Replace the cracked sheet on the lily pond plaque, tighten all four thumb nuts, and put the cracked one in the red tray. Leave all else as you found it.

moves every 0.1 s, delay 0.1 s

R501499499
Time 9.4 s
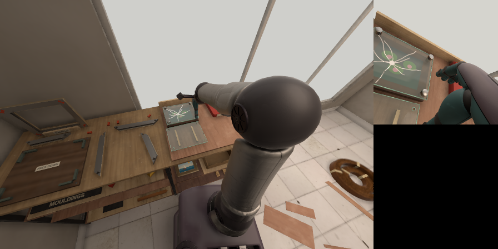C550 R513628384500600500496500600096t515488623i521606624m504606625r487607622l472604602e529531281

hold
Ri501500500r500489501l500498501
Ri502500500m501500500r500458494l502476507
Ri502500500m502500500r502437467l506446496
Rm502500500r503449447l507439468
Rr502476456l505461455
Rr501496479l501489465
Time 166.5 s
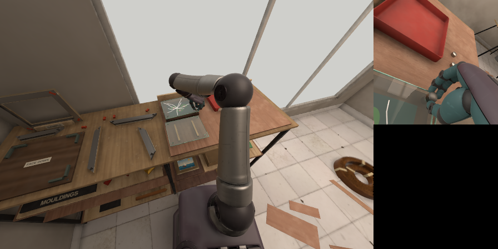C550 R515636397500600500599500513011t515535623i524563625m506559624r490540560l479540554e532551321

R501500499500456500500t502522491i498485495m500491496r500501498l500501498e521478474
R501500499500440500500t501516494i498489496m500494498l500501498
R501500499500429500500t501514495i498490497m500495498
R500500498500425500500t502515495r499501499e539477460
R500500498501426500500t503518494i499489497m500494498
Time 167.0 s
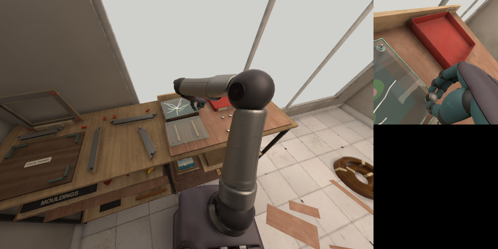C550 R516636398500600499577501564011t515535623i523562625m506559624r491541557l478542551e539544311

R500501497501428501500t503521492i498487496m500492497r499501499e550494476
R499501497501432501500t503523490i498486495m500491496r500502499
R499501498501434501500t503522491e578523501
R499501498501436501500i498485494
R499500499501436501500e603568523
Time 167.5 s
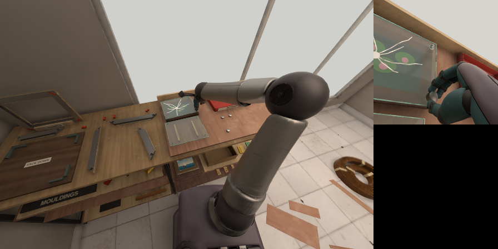C550 R516636397501600498494502600010t515536623i524563625m506561624r490543556l478542551e558542303

R499499499501435502500
R500499499500432502500
R500499499500429503500
R500499498499425502500e524596550
R499500498499423502500t506522491i497487496
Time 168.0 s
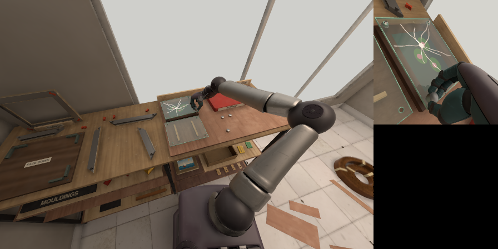C550 R516636397502600500420502561010t513535623i524561625m506560624r490543556l478542551e591571313

R499500498499422502500
R499500498498426502500
R499500497498439502500e452530546
R499500497498455501500t502515495i499490497m500494498
R500500497499473501500t500504499i500498500m500499500
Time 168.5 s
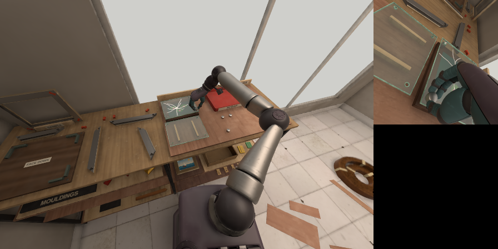C550 R516636398500600501405501469011t516535623i523562625m506559624r490543556l478542551e584593332

R500499497499488500500t500499500i500502500m500502500
R500498498499503500500t500497500i500504500m500504500
R500497498499520499500t500493500i500507500m500507500r500499501l500500501
R501497498500541499500t500490500i500507500m500510500r500498504l500499504
R501497498500558499500m500507501r500499503l500499503e546479460
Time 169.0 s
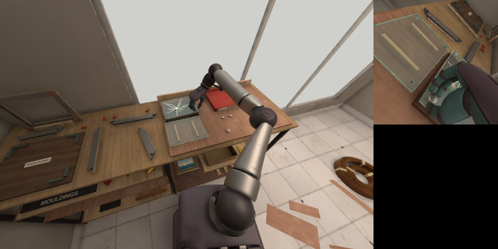C550 R516636397500600500411500454019t516531624i524566626m506564624r490543556l478542551e579595336

R501497498500569500500t500496501r500499506l501498505
R500498498500575501500r500499505l500500503
R499499498501576502500r500500504l500500503
R499500497501575502500r500500502l500500502
R499501497501572502500r500500502e458405452
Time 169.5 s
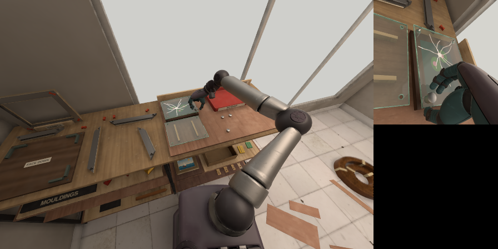C550 R516635397502600499407502536033t515523625i524571626m506571625r490541564l478540557e593580319

R499501498501569501500
R500500498501566501500l501500501
R500498499502565500500e399430472
R501495499502566500500l501499501
R501494500503569500500
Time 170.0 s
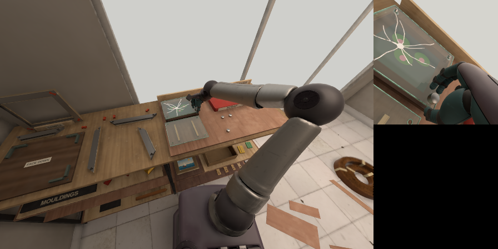C550 R515637397501600497471503596033t515523625i524571626m506571625r490541565l479540559e569547304

R501493501503572500500e433490507
R501494502503575499500e446504522
R501495501502577499500e455516534
R500498500501578498500e458525543
R499500499500574498500t500506500i500491500m500492500
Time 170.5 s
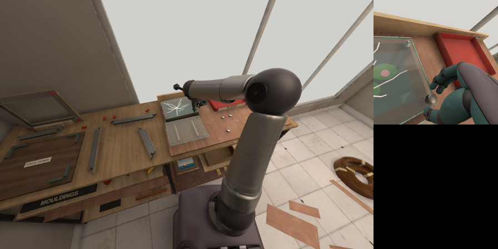C550 R516635397498600499560502580033t515523625i524571626m506571625r490541566l479539560e543541307

R498503498499560498500i500489500m500489500
R499504498499544498500i500494500m500495500
R499504497499526499500t500505500i500496500m500496500
R500502498t500504500m500498500
Rt500501500m500499500
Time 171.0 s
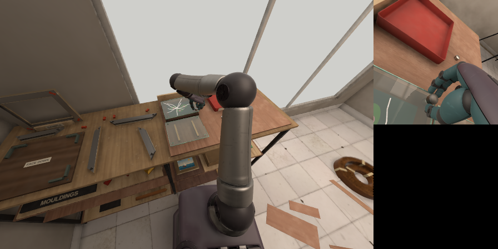C550 R516636397500600500599500517018t515530625i524562626m506563626r490541566l479539560e532550319

Rt500508497i499494498m500495498r500500499l500500499
Rt501518493i498490496m500491495r500500497l500500498
Rt502524490i498487495m499488494l501500497
R501499499500498500500t503524490i498487495m499488494r500500497
R501499498500490500500t502523491r500500497l501501497
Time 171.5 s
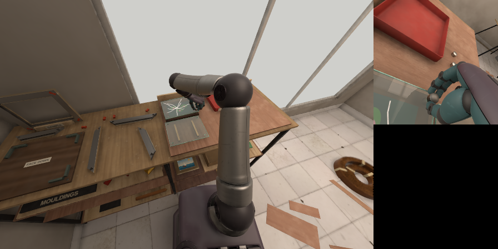C550 R515636397500600500599500513011t516534623i524560625m506560624r490541563l479539558e531551321

R501499499500479500500i497487495
R501499499500463500500r500500497l500500498e518482478
R502499498500450500500r500500497l500500498
R502499498501441500500
R502498498501437500500
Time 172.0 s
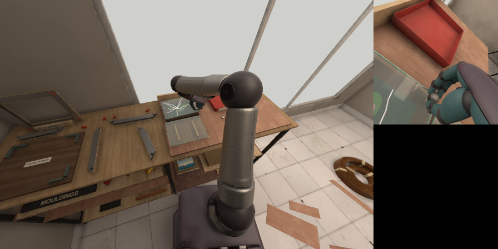C550 R515636397500600500591500542010t516535623i524559625m505560624r490540559l479539554e535547315

R501499498501435500500t501522491m500490496r499501498l500501498e535481466
R501499498500435500500t500521492
R501499498500435500500
R501499498500435501500t500519493i498488496r500501499l500501499e559506490
R502499499501435501500t499518493i498489496m501492496r500502499
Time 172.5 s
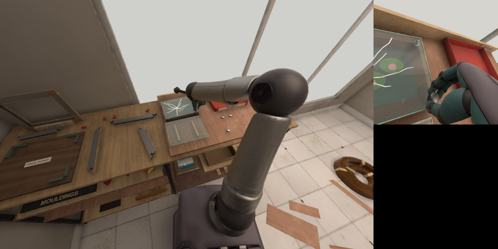C550 R515636397500600499529501596009t517535623i523559625m505559624r490541557l479541551e548540303

R501498499502438502500t495515494m501494497e590539511
R501498500502448502500t491513495i499490496m501496498
R500497499502460502500t489512495i499490497m501498499
R500494499501475501500t488514495i498487496
R502491500t490516493m500492496
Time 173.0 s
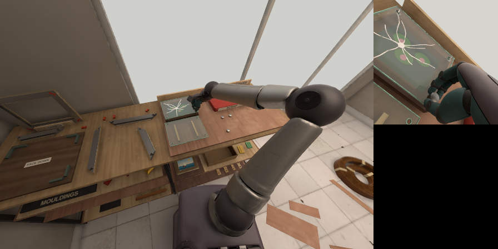C550 R515637397501600500456501590008t522536623i524559625m506559625r490543556l478541551e576551305

R501488500500494501500t490518493i498489496m500489495
R501486499t490517493i499491497
R501485499t496517494i500499500m499484493
R500487499t505503500i500502501m500498500
R500491499t504489505i501509503m500506503r500497510l501498508
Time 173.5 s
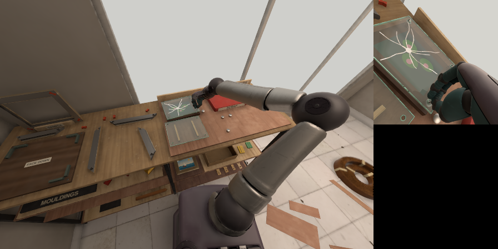C550 R516633397500600500446499584000t511545620i522551623m506554623r490543556l478541551e582555306

hold
hold
Rr500500502
Rr500500501l500500501
Rt500499500
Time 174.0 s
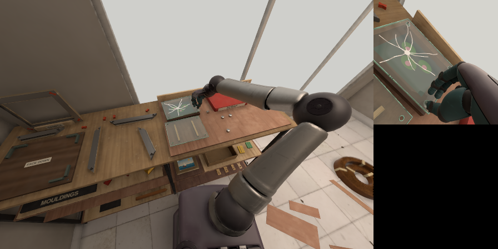C550 R516631397500600500445500584010t515535625i523559625m506560625r490540566l479539559e582555305

hold
hold
hold
hold
Ri500501500
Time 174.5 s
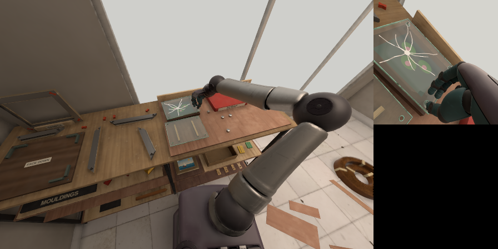C550 R516631397500600500446500584011t515534625i523559626m506560625r490540566l479539559e582555305

Rt500494501i500508502m500496497
Rt500480502i499524503m499485483
Rt500465501i498536501m499481464
Rt501466499i495535497m500488460
Rt501472496i495523495m501498470
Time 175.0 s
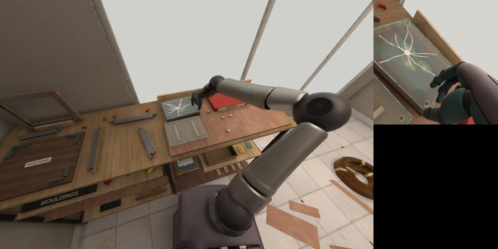C550 R516631397500600500446500584034t515515627i523583629m505545607r490540566l479539559e582555305

Rt500485496i494510496m501501486
hold
Rm500501496
Rt500499500
Rm500501498
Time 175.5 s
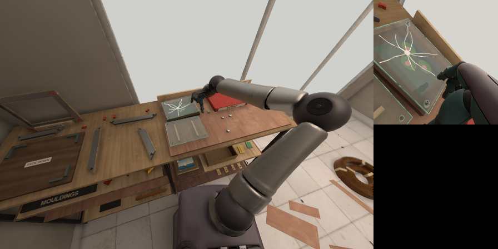C550 R516631397500600500446500584069t515488623i515601625m506542576r490540566l479539559e582555305

hold
hold
R502499499501497498500t500502501i500503499
R503498499502494497500t500505501i500501500
R506497499505489494500i500496501r500501499
R509497500507485492500t500505501i500497500r500501500
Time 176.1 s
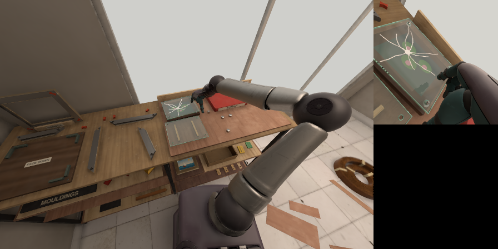C550 R516631397501600501444500583068t515489623i515601625m506543574r490540566l479539559e582555305

R511497499508482490500t500504502i500498501
R511497499509480490500t500509502i500494501m500500498r500500498l500500498
R511496499510479490500t500503500i500497500m500500501r500499500l500499500
R512496499511479491500t500506499i500497499m500500501l500500501
R512497499511479492500i500500499m500500501r500500501
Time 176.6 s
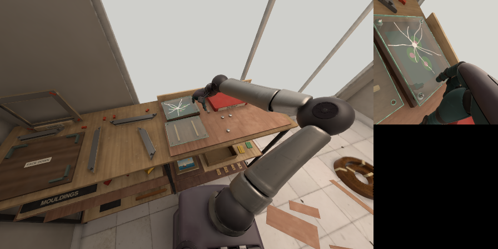C550 R520630397511599512427500568055t515499626i515594627m506543573r490540565l479539558e587558304

R512497499511480492500t500503499i500497500
R512497499512480493500t500503500i500495500e524522496
R513497499512480493500t500505500
R513497499513479494500i500496500
R513497499513479495500t500504500i500496500
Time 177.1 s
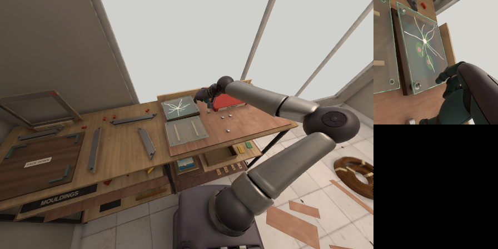C550 R525629398516594531411500546047t515504625i515589626m506543574r490540566l478539560e595565302

R513497499513479496500t500504500i500495500
R514497499513480496500t500504500
R514497499514480497500i500495500
R514497499514480498500t500509500i500495500
R514497499514479499500t500503500i500495500
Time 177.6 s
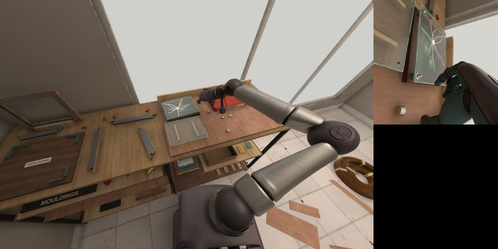C550 R530627399510586550402500520038t515510625i516583626m506543574r490540566l478539560e605577300

R514497499514479499500t499508500i499495500
R515497499514479500500t500503500i500495500
R515498500514480501500t500503500i500495500
R513498500512483501500t500503500i500495500
R510501500509487501500t500504500i500496500
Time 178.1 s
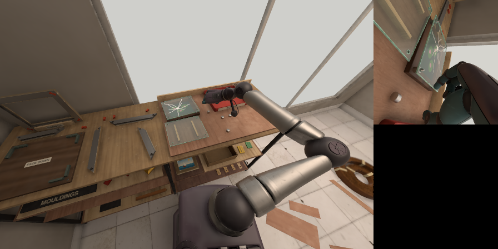C550 R535626399495575566400500492027t515518625i515576626m506543574r490540566l478539560e613595298

R505510499506491500500t500501500i500499500e505529501
R502523499t500505499i500494499m500500499l500500499
R500532499501498500500t500501500i500499500m500501500
R499537499t500506499i500494499m500500499
R500539499t499500500i500501500m500500501l501500500
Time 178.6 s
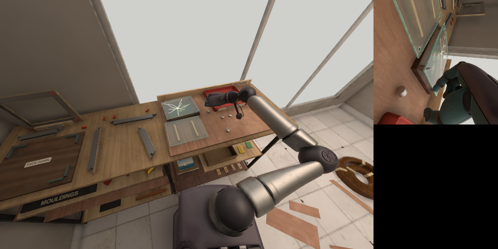C550 R537631400486569571402500480019t515522624i515570625m506543574r490540566l478539559e616606297

R500538499t499500500
R500531498t500498500
R499522499
R499514499
R499510499t500505500i499495500
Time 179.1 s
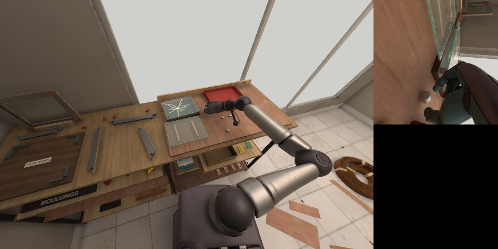C550 R537644400486569570402500480019t515523624i516571625m506543574r490540566l479539559e617613297

R500507499t500511500i500489500
Rt500506500i500494500
R500501499t501505499i501496499m500500499r500500499
Rt501509498i501491497m500500497r500500497l500500498e500503500
Rt501514496i502487496
